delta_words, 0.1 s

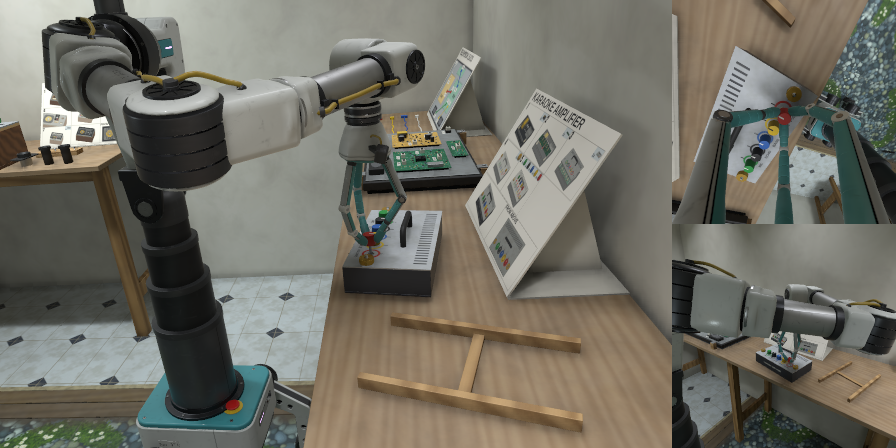R 24 380 842, -2 100 1, -97 -2 25, 15, tips 0 -13 198, 12 7 199, -13 8 199. Base. Camera 471, -3 38 92, 100 9 0

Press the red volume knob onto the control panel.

R down 7 near 1 tipaway 0 close 14t500511496i481491492m519491492 B500500500
